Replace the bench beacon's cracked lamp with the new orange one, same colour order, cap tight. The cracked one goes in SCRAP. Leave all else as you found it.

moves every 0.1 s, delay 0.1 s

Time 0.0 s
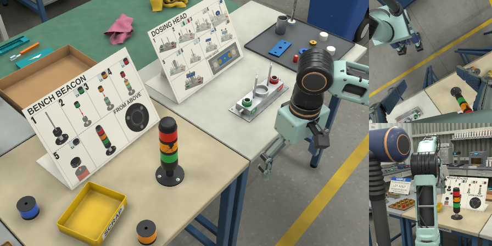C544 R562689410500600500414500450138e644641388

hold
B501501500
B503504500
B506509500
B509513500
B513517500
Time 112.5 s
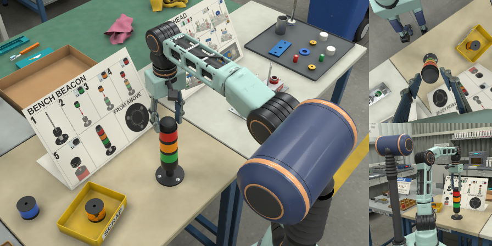C544 R488708466500600500419500442060e546644401

R500499500500447500500
R500500500500447500500
R500500500500446500500
R500500500500446500500
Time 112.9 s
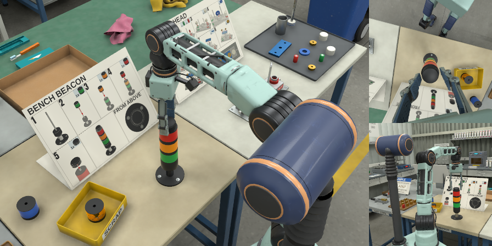C544 R488708467500600500496500400060e547643402

R500500500500446500500
R500500500500446500500e500500499
R500500500500446500500
R499500500500447500500
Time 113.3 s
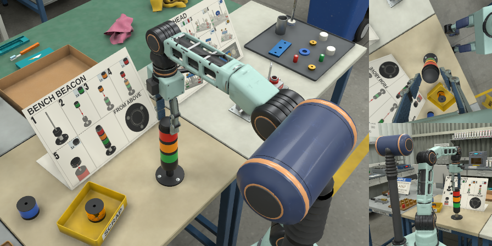C544 R488708467500600500570500429060e548643402

R501500501500446500500
R501500500500446500500
R500500499500447500500
R500500500500448500500
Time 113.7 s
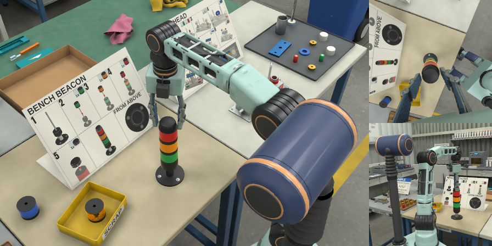C544 R488708467500600500600500503060e549643403

R500500500500459500500
R500500500500479500500
R500500500500491500500
R500500500500494500500
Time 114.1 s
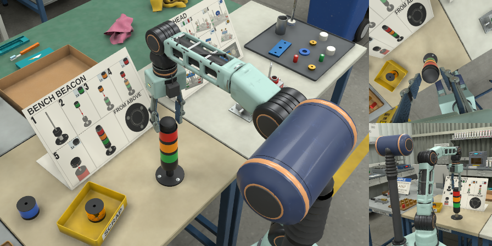C544 R488708467500600500587499549060e549643404

R500500500500494500500
R500500500500495500500
R500501500500495500500
R500501500500494500500e505500506
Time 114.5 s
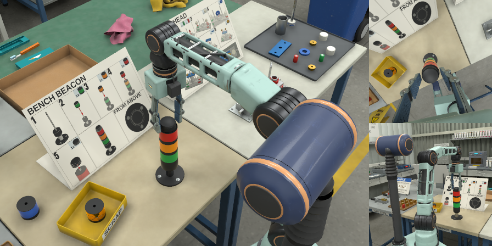C544 R488708467501600500582499557060e549643404

R500500500500494500500e510500510
R501499501500494500500e511500511
R500500500500494500500e510500511
R499500500500494500500e510500511
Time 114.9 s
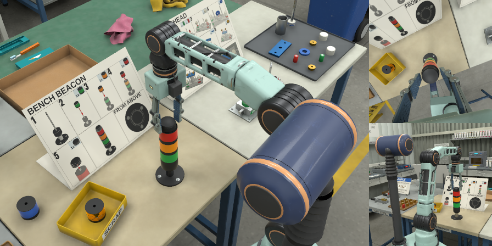C544 R488708467501600500577499564060e552643407

R499500499500494500500e511501513
R499501499500494500500e511502515
R500500500500494501500e512502516
R500499500499495501500e512502515
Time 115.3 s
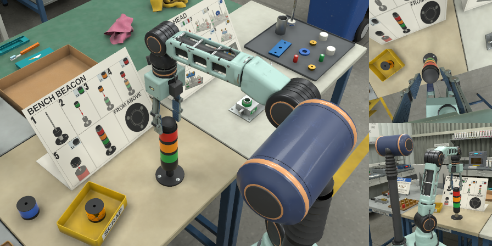C544 R488708467501600501569499572060e558644415

R500498500500495500500e510503513
R499499500500494500500e508503512
R500499499500495500500
Re504501504
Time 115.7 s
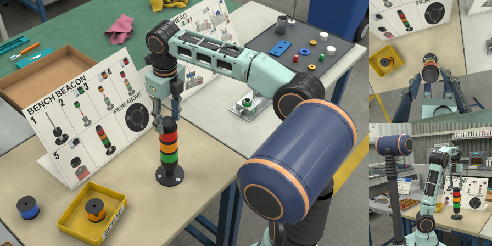C544 R488708467501600501564499577060e561645419

hold
hold
hold
R500500500500500500476
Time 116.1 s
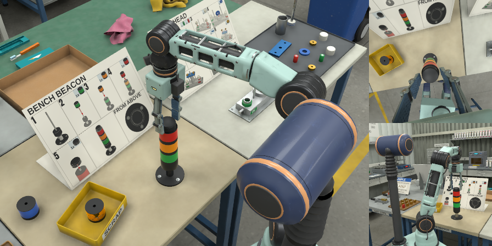C544 R488708466501600501563499578060e562645420

hold
hold
hold
hold
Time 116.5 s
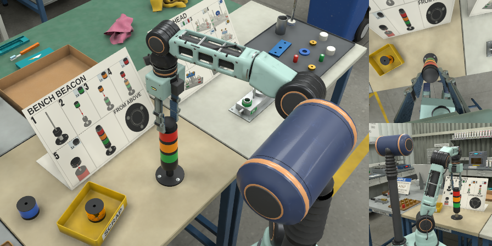C544 R488708466500600501562499578047e562645420

hold
R500500500500512500500
R500500500499532501500
R500501501499545501500
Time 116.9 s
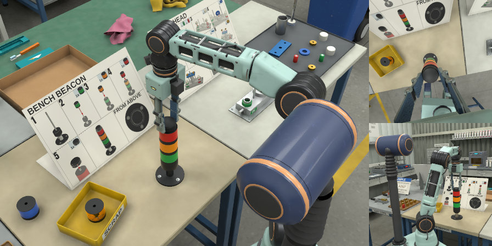C544 R488708466500600501568499573047e562645419

R500501501500550500500
R500501501500551500500
R500501501500552500500
R500501501500551500500
